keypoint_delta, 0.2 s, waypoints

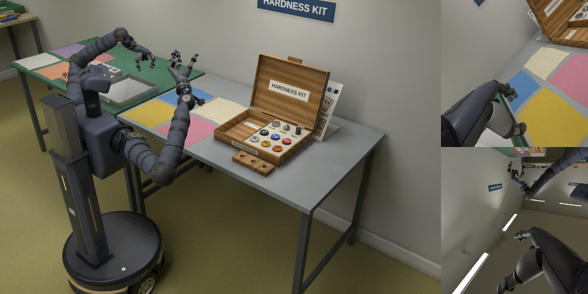R -151 614 1651, 32 -80 51, -73 14 67, 96, tips 15 -12 123, 23 106 124, 6 106 125, -10 40 66, -21 39 60. L -410 839 2072, 0 100 0, -82 1 -58, 56, tips 15 -11 125, 24 -82 126, 6 -82 126, -10 -40 66, -21 -39 59. Base. Camera 1123, -1 55 84, 100 1 0

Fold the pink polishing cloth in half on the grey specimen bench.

R521493511578614531566512503t500500500i500500500m500500500r500500500l500500500 L501501501495499496503499502t500500500i500501500m500500500r500500499l500500500 B500500500
